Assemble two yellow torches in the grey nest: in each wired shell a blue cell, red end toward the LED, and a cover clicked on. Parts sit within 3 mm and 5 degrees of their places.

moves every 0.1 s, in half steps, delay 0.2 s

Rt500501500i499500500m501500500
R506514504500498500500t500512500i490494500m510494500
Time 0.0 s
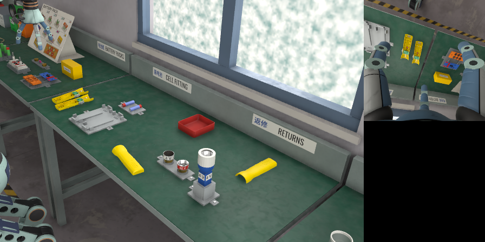C529 R343637669500600500451500587142t500418647i571541647m429541647e332574583

R514536513500496500500
R525560522500492500500t500510499i491495499m509495499
R533578527500488500500t500507499i491495499m509495499
R539590531500486500500t500506500i490495500m510495500
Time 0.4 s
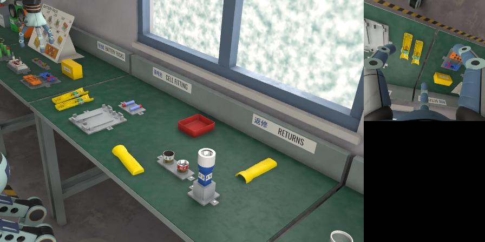C529 R346644671500600499448500585123t500430647i560535647m440535647e333575587

R539592531502484499500t500505500i490494500m510494500
R539592531502482499500t500506500i491495500m509495500
R539590531502480499500t500507500i496497500m504497500
R539592531502482499500t500508500i497498500m503498500
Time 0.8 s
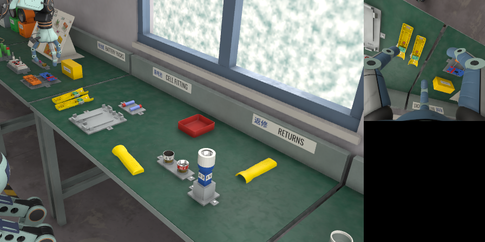C529 R355664678499600499438500578100t500438646i548528647m452528647e337580597

R539594531502484499500t500498500i498499500m502499500
R533588527501488497500t500501501i492495500m508495500
R527582523501492497500t500504500i499499500m501499500
R518568516t500506500
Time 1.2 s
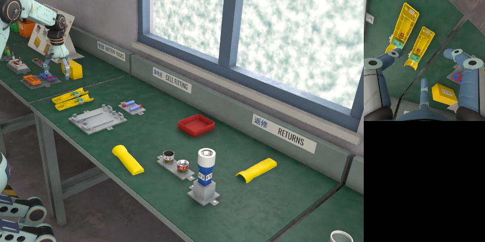C529 R363685685500600500429500570091t500442647i544525647m456525647e342587609

R509548507i503502500m497502500
R503530503
R500520500t500501500
R500512500
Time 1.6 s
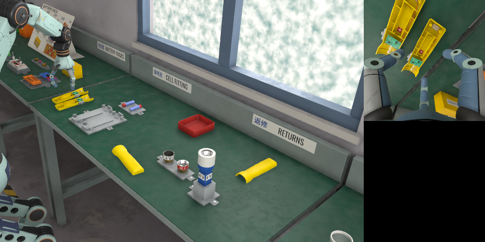C529 R366696687500600500427500569088t500447647i545526647m455526647e344592614

R500508500
hold
hold
R500504500
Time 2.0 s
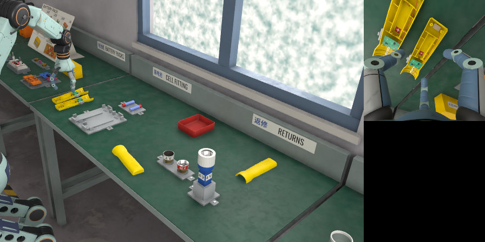C529 R366698687500600500427500569088t500448647i545526647m455526647e345593615

R500520500
R501538502
R500540504
R501534502
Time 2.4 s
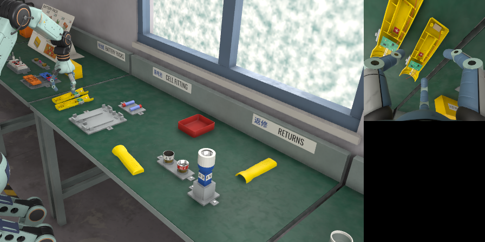C529 R366703688500600500427500569088t500448647i545526647m455526647e345594617

R500524500
R500514500
R500510500
R500506500
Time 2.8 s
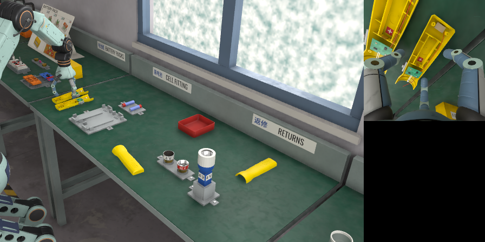C529 R366708688500600500427500569088t500448647i545526647m455526647e346597619

R500504500
hold
hold
hold
